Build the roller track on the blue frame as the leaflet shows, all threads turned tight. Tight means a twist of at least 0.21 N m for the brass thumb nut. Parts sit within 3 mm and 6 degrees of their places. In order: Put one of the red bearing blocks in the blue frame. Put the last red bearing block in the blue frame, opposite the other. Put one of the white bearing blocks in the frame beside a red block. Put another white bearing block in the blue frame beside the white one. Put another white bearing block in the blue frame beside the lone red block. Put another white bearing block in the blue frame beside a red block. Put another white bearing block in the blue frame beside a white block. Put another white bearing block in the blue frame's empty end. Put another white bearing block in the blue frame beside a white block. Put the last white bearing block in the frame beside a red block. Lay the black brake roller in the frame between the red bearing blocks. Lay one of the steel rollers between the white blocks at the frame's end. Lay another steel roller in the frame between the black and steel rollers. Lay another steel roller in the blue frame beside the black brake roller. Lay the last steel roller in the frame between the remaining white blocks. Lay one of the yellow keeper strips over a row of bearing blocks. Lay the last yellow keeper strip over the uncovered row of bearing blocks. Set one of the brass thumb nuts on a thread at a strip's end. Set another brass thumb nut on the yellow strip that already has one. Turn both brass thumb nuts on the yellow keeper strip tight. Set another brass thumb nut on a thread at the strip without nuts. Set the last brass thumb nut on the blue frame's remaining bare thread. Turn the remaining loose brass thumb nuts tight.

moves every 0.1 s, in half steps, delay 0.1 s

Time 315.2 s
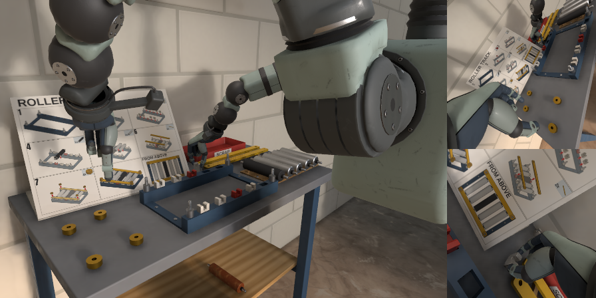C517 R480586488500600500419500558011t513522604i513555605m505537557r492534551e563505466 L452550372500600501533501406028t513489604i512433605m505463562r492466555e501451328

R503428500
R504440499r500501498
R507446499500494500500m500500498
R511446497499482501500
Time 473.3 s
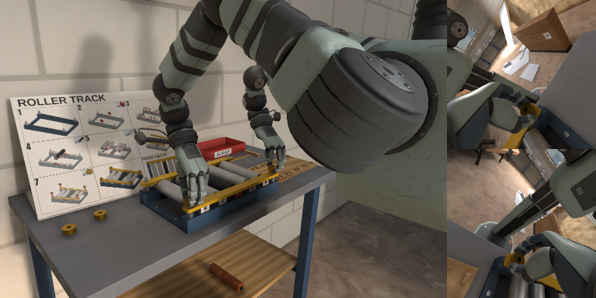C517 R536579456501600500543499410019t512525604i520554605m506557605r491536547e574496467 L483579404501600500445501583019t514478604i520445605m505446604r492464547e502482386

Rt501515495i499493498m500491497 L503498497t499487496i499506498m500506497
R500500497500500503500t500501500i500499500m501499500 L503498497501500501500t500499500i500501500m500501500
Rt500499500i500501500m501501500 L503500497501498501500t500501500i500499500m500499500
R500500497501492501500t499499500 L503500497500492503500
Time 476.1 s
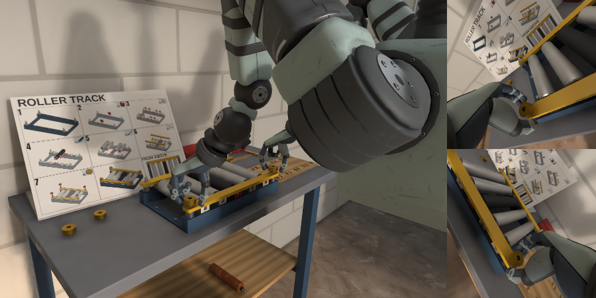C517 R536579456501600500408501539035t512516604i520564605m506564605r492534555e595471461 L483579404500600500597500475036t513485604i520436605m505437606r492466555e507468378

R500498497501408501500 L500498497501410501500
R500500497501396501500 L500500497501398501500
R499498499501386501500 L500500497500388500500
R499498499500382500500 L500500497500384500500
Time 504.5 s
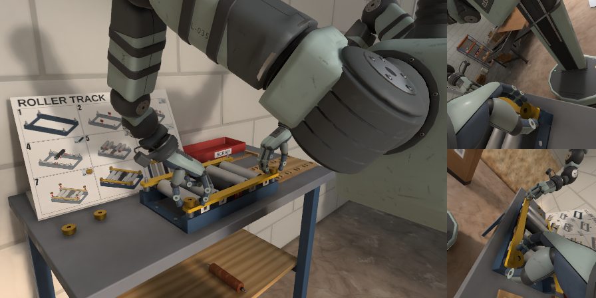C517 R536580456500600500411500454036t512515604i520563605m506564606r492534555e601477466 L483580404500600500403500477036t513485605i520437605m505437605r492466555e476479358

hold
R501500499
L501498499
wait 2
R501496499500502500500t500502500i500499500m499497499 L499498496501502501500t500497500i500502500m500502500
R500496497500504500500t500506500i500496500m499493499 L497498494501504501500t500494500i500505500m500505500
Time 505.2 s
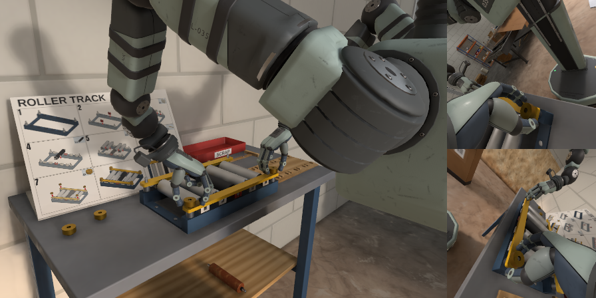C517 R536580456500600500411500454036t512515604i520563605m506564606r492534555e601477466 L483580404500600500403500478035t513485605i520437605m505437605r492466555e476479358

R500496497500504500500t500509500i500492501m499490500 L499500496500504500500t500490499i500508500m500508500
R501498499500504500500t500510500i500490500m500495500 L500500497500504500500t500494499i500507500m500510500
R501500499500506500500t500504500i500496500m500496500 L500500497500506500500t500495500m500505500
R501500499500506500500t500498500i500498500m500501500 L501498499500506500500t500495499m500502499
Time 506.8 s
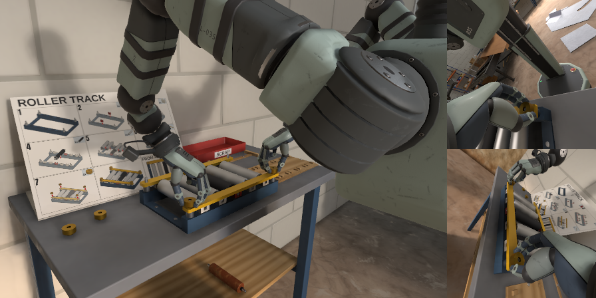C517 R536580456500600500400500490018t508524604i521552605m504556606r492534549e603475466 L482580404500600500401500516017t517475604i521445605m505446605r492466549e481481368

R501498501500526500500t510520493i497492497m499486494 L500498497500524500500t496471487i497514495m500513494r500499499
R501498504500526500500r500501499 L500498497500524500500t494472487
R501498504501526499500t511521493i498492497m498485494 L500498497500524500500t493473488m500512494
R501498504501526499500t511523492i498491497m498484494 L500498497500524500500
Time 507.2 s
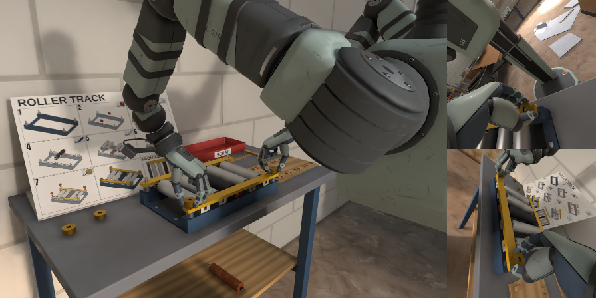C517 R536580455500600500400500509018t508524604i520553605m507557606r492535547e600474464 L483580404500600500406500534016t519475604i519445605m504446605r492464547e485482373

R501498504501526499500t512524491i498490497m498483493 L500498497500526500500t492474489
R503498506503526500500 L501498499500526500500t491473488
R503498506503526500500t513525490 L500498497499524501500
R503498506500524500500t513524491i497490496 L500498497500524500500t489473488
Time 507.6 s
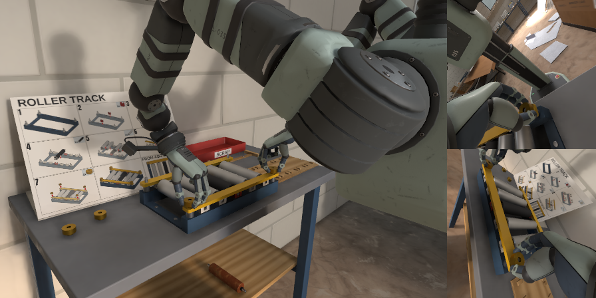C517 R536580455500600500403500526018t508524604i521552605m505557606r492536547e596472462 L483580403501600500413501550016t520475604i519445605m504447604r492464547e489482377

R501498504500518500500 L501498499501516501500
Rt514522491 L500498500t488473487
Lt487474487i499514495m501513494
L503498500500502500500
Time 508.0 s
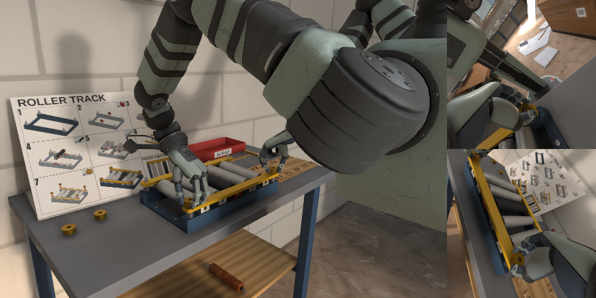C517 R536580455500600500406500534018t508524604i521552605m505557606r492536547e594471461 L482580403500600500417500556015t519474604i520446605m503446604r492464547e490482378

Rt512517495i498493498m499488496 L503498500t492480492i499510497m501511496
R503500506t504506499i499498499m500496499 Lt496494499i499502500m501504499
Rt499500500i500501500m500501500 L503500500t500501500i499498500m501500500
Rt500499500 Lm500499500
Ri499501500m500501500 Lt499501500i499498500
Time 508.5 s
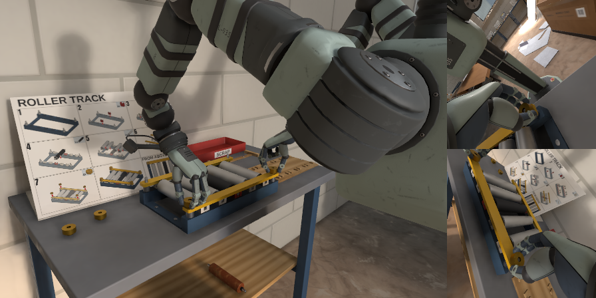C517 R536580455500600500406500534020t508523604i522553605m505558606r492536547e594471461 L482580403500600500418500557017t520475604i521446605m503445605r492464547e490482378

Rt501500500i499500500m500501500 L501498501m500499500
Rt500498500i499502500m500503500 Lt498503500i499497500m500497500
R503498497t501494500i499507500m500506500r500499502 L501496499t496509500i499493500m501492500r500501502
R503494497t503490500i500512499m500509499r500499504 L501494499t493514500i499488500m502488500r500501504
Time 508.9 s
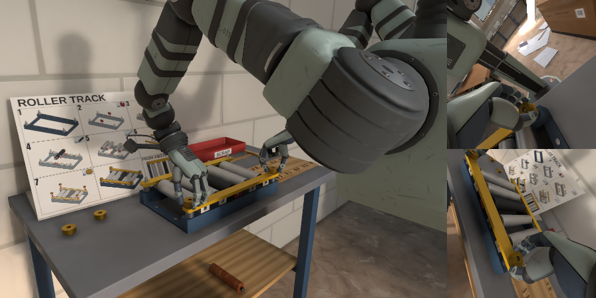C517 R536580456500600500406500535025t508521604i522556605m505560606r492536547e594471461 L482580404500600500418500557023t520477604i520442605m503442605r492464547e491482379

R501486499t503491500i498512499m500508499r500499504 L503486497t494512500i500489500r500502505
R501476499t503494500i499507500m500504499r500499505 L501476496t496506500i501495500m502496500r500501505
R504458499m500501500r500499505 L501462496r500501504
R510444504 L500452497r500500503
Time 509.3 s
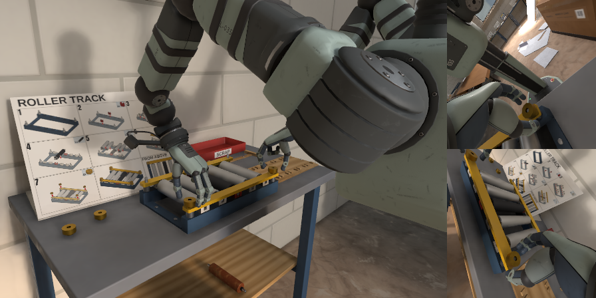C517 R536577457500600500406500535044t511512604i520568605m505568605r492534551e595469459 L483578404500600500418500557045t514489604i520431605m505432605r492466552e491480378

R531438526i500499500 L500448497i500501500
R553442546 L501450499
R573448560500498500500 L503466500t499500500
R579454566
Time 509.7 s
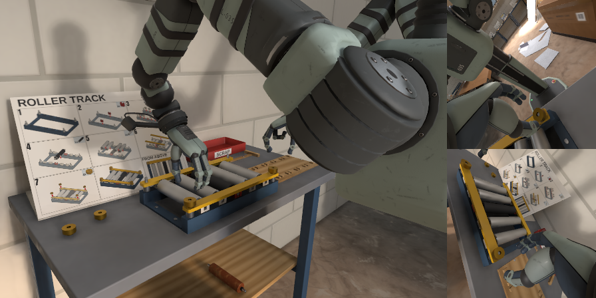C517 R544564463500600500406500535044t512511604i520568605m505568605r492534555e618462453 L483566403500600501418500557044t513489604i520432605m505432605r492466555e492473373

R567464557e548476455
R551472543e461442435
R541474536e434442439
R539472534e449466457
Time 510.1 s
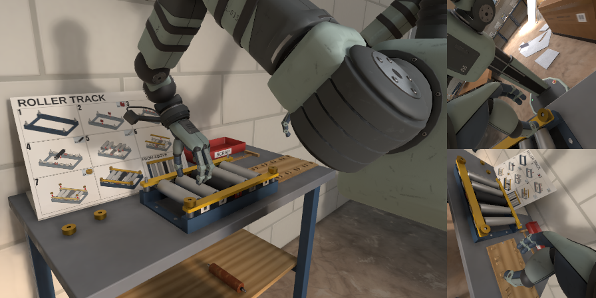C517 R557558474500600500406500534044t512511604i520568605m505568605r492534555e622457445 L483566404500600500418500557044t513489604i520432605m505432605r492466555e492474373

R549472541e471480473
R558470547e480488483
R549474539e489494491
R531482523e494498497
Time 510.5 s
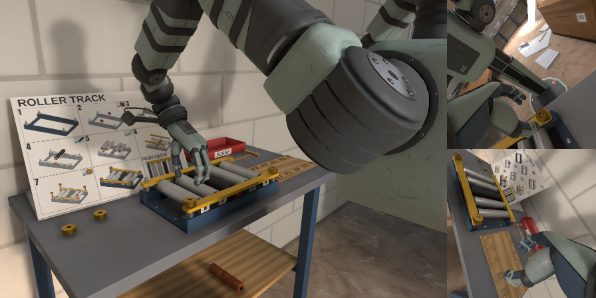C517 R568551484500600501406500534044t512511604i520568605m505568605r492534555e615451437 L483566404500600500418500557044t512489604i520432605m505432605r492466555e492474373

R513492510
hold
R500498497
hold
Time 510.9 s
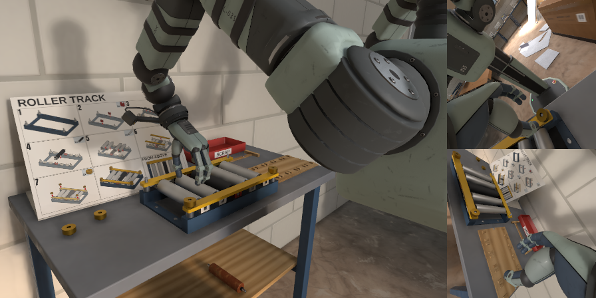C517 R571550486500600500406500534044t512511604i520568605m505568605r492534555e615451437 L483566404500600500418500557044t512489604i520432605m505432605r492466555e492474373

hold
B506500500
B517499500
L497500500 B530499499
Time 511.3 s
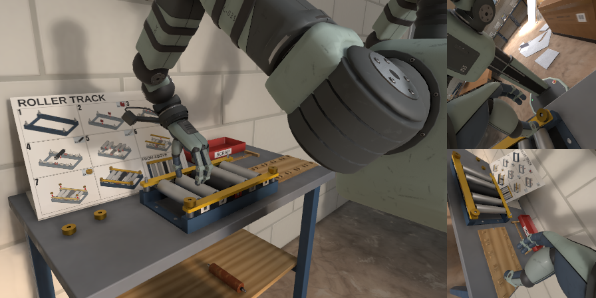C517 R571549487500600501406500534044t512511604i520568605m505568605r492534555e614451437 L483566404500600500418500557044t512489604i520432605m505432605r492466555e492474373

B540499499
B546499499
B546499499
B541499499
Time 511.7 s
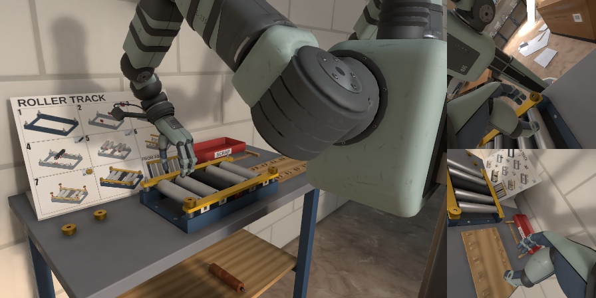C517 R560550498500600500406500535044t512511604i520568605m505568605r492534555e604451449 L472566416500600500418500557044t512489604i520432605m505432605r492466555e481474385

B532499499
B521499499
R506496492
hold
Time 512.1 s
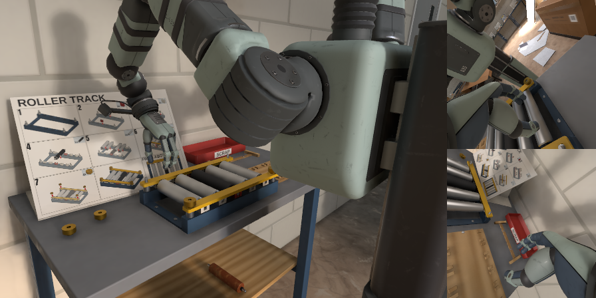C517 R550550509501600500406500535044t512511604i520568605m505568605r492534555e594451458 L462566427500600500418500558044t512489604i520432605m505432605r492466555e472473395

hold
hold
hold
hold
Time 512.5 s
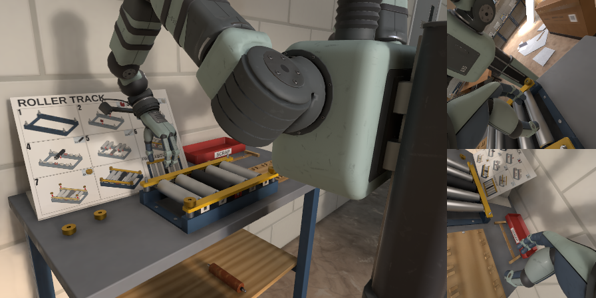C517 R551549508500600501406500535044t512511604i520568605m505568605r492534555e594451458 L463565426500600501418499558044t512489604i520432605m505432605r492466555e472473395

hold
hold
hold
hold
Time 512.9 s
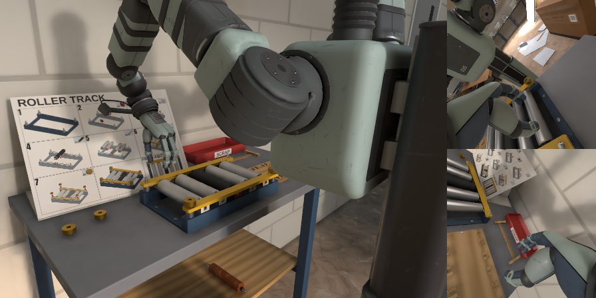C517 R550550509500600500406500535044t512511604i520568605m505568605r492534555e594451459 L462566426500600500418500558044t512489604i520432605m505432605r492466555e471474395

L493500496500492500500i500499500m500499500
L486502491500480500500t500501500
L475502486500464500500
L463502480500448500500i500499500m500499500
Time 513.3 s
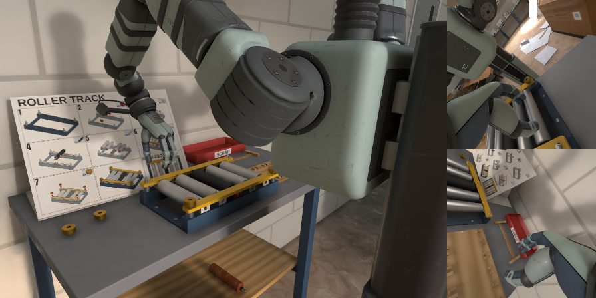C517 R551550509500600500406500535044t512511604i520568605m505568605r492534555e594451459 L461566426500600500415500552045t512489604i520432605m505432605r492466555e469474394

L452502474500430500500
L443504472500418500500
L439504470501414501500
L438504472501414501500
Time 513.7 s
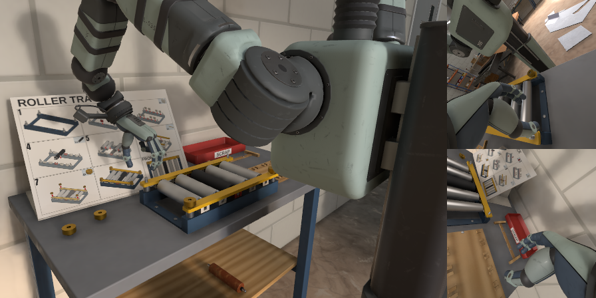C517 R550550508500600500406500535044t512511604i520568605m505568605r492534555e594451459 L451567421500600500400500507046t512490604i520431605m505431605r492466555e458475380

L441504472500412500500
L442506473500414500500
L443510474500418500500
L449518477499426501500e485514436
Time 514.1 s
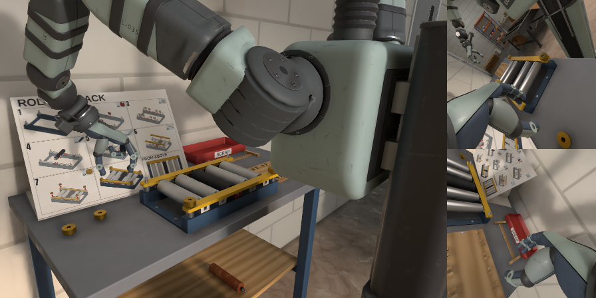C517 R550549508500600500406500535044t512511604i520568605m505568605r492534555e594451459 L436568415500600500420500440046t512490604i520431605m505431605r492466555e450476358

L462542482499442501500
L473568487501460501500
L486580491501478501500
L494574497
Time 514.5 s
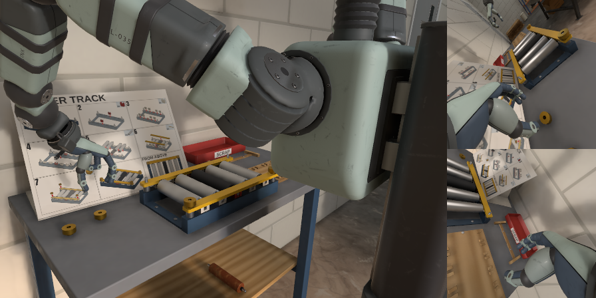C517 R550549508500600501406500535044t512511604i520568605m505568605r492534555e594451459 L428579411500600500449500414046t512490604i520431605m505431605r492466555e445484352

L501554499500498500500
L503534500
L504514499
hold
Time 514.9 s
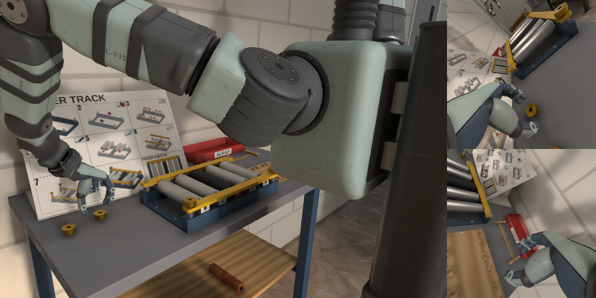C517 R550550508501600500406500535044t512511604i520568605m505568605r492534555e594451458 L428589411500600500450500413046t512490604i520431605m505431605r492466555e443489354

L501498499
hold
hold
L504506501t500498500i500502500m500501500
L506514506t500494500i500505500m500505500
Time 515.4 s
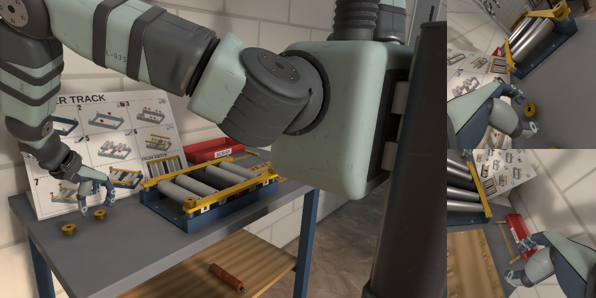C517 R550550508500600501406500535044t512511604i520568605m505568605r492534555e594451458 L428590411500600500450500413046t512490604i520431605m505431605r492466555e443490355

L506518506t500491500i500509500m500508500
L504520501t500489500i500511500m500511500
L501512499t500489500i500511500m500511500
L501504499t501494499i499503499m500503499
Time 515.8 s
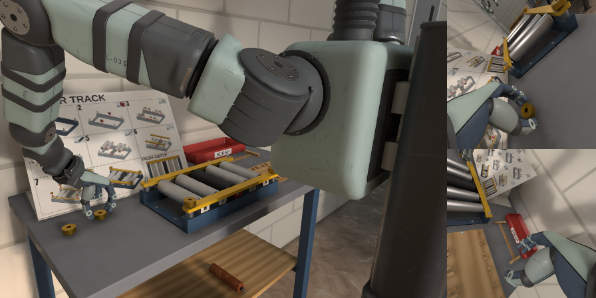C517 R550550508500600500406500535044t512511604i520568605m505568605r492534555e594451458 L429594412500600500450500413027t512481604i520441605m505440605r492466555e442492357

Lt502483495i499508498m500508497r500500498
Lt503472489i498513496m499513495
Lt503471488i498515495m499515494r500500497
Li498516495m499516494
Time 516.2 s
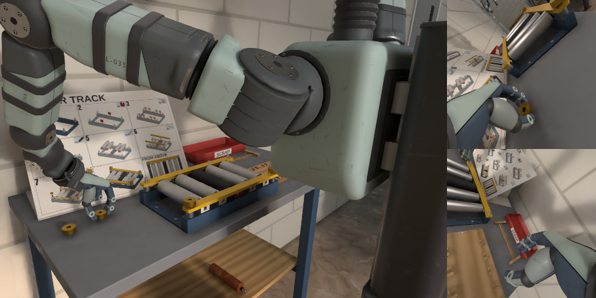C517 R550550508500600501406500535044t512511604i520568605m505568605r492534555e594451458 L429594412500600500450500413019t513475603i520444605m505443604r492466554e442492357

Lt502472487i498516494m500517493r500500498
L501496499r500500498
L501486499t502472488i498514495m500515494r500500498
L501472499t502475489i498513496m499514494r500500498
